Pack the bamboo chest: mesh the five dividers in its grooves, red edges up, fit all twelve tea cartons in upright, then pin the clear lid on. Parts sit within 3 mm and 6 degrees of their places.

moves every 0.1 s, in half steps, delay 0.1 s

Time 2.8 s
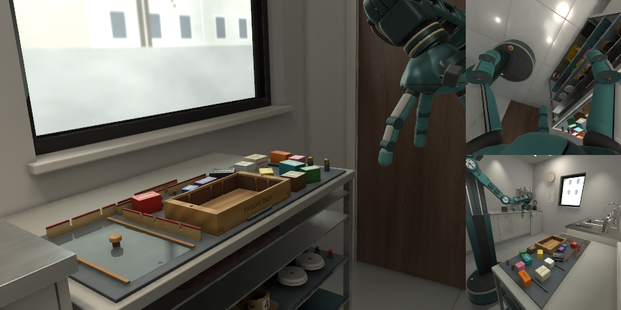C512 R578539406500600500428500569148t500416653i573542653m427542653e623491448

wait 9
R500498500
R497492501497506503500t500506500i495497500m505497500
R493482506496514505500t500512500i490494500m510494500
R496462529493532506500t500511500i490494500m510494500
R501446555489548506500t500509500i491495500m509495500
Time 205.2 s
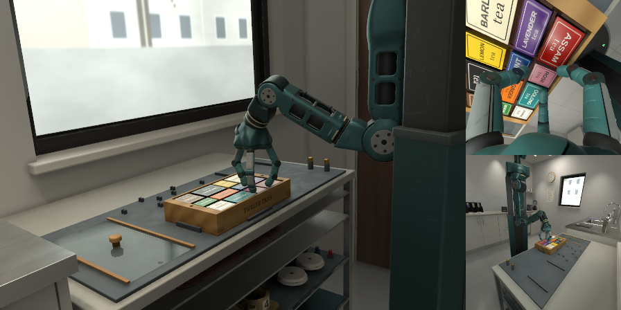C512 R513576499500600499572499431053t500465652i530517652m470518652e582545466

R498492499500498500500
R492484494
R473482483499494502500
R450486470500490500500t500503500i498499500m502499500
R420492455500482500500t500505500i496498500m504498500
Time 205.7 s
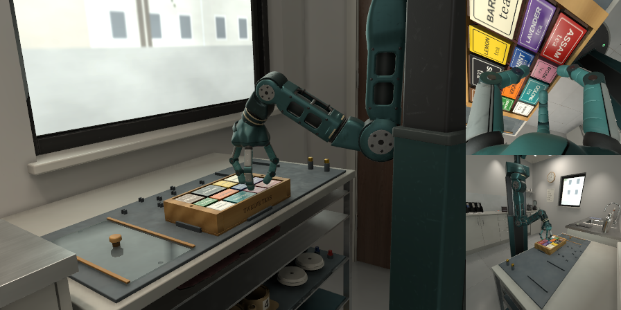C512 R510574497500600499574499432054t500465653i530517652m469518652e579545467

R398498440500478500500t500506500
R386500432500476500500t500505500i496498500m504498500
R383500429500474500500t500504500i496498500m504498500
R382500431499474502500t500502499i498499499m503499499
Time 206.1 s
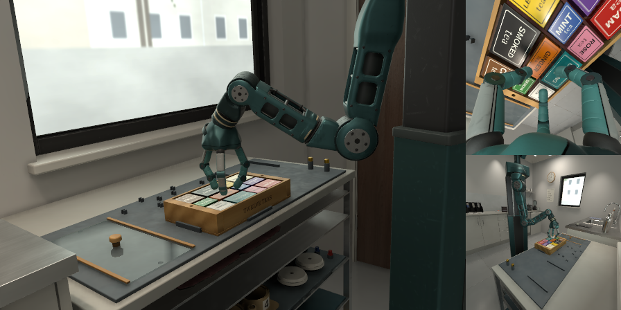C512 R491573486501600500583499444044t500471653i526515652m473516652e564544469

R382498431499476502500t500506498i493496498m507496498
R382498431499476502500t500501500i499500500m501499500
R382498431499474502500t500504499i495497499m505497499
R382500431499474502500t500498501i502501501m498501501
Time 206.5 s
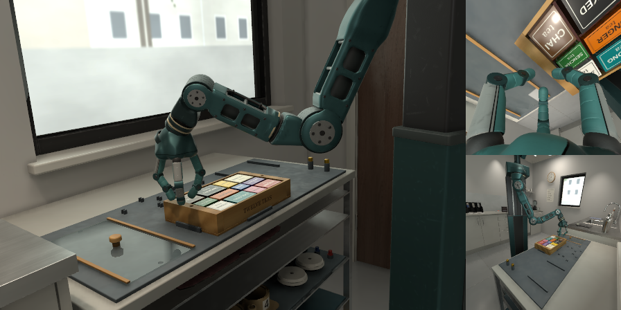C512 R466573471501600500592499460033t500476651i521512651m478513651e543537466

R386502432498474504500
R399510441498478504500
R418520454500482504500i501501501
R447524471501488503500
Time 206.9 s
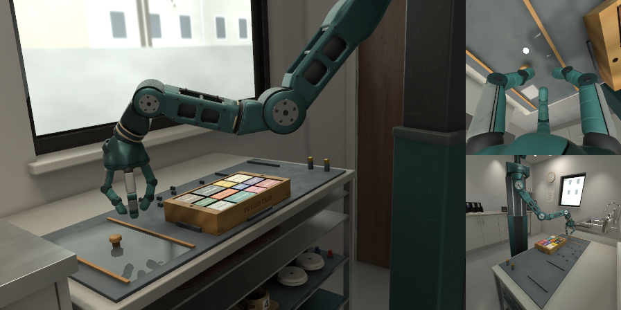C512 R442574456501600500597499478036t500474652i523513652m477513652e524524460

R474522486
R490514498
hold
R499500502499500502500
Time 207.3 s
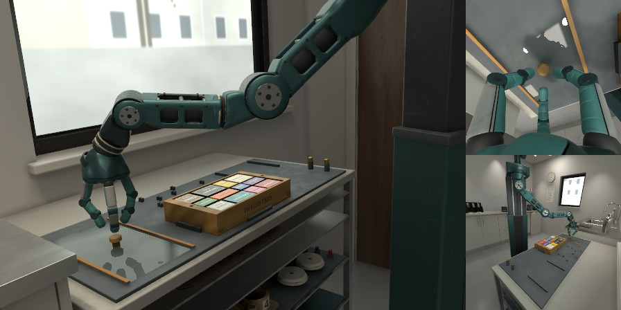C512 R434578452501600500599499483037t500474652i523513653m477513652e517518458

R502500501
hold
hold
hold
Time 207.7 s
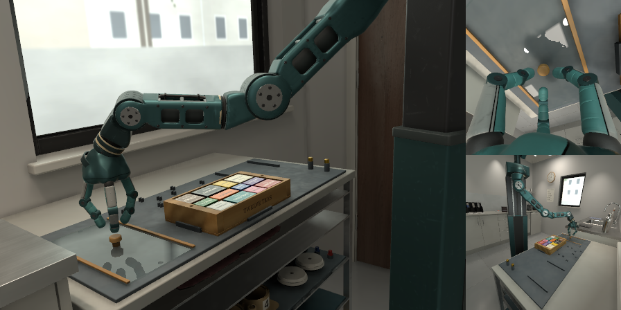C512 R435578452500600500599500483037t500474652i523513653m477513652e517518458

R499506502
R501514503
R501528503
R501538503
R499532502499500502500
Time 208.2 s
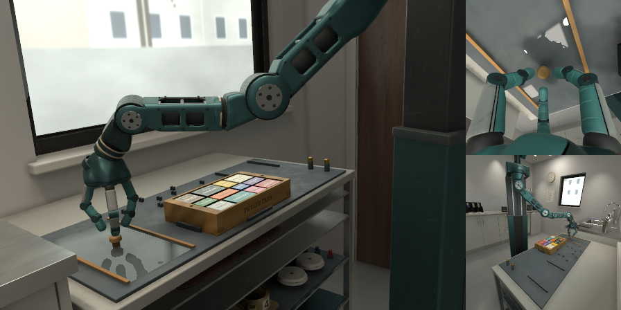C512 R435581452500600500599500483037t500474652i523513653m477513652e517518458

R500520500t500502500i497499500m502499500
R500512500t500508500i493496500m507496500
R500506500t500511500i490494500m510494500
Rt500505498i493496497m506496498
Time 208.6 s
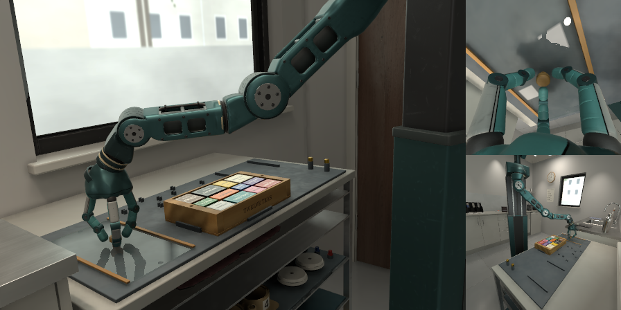C512 R434586453499600500599500483032t500476652i521512653m478512652e517517458

Rt500501500i498499500m501500500
Rt500506497i492496496m508496496
Rt500515494i483490491m517490491
Rt500522489i474485483m526485483
Ri474485483m526485483
hold
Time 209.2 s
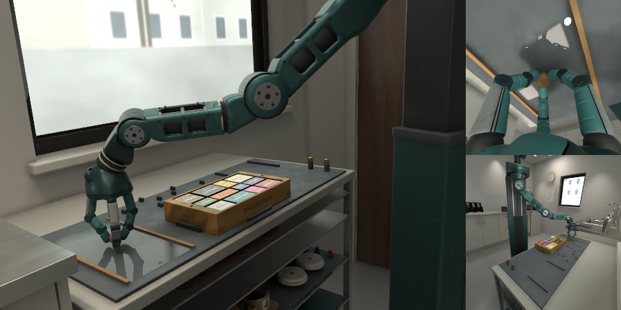C512 R434587453499600500599501483019t500483652i515508652m484509652e517517458

R501490498m526485483e498488499
R501474498e498472499
R498456499e498458499
R500442500e500456500
R500438500e502456501
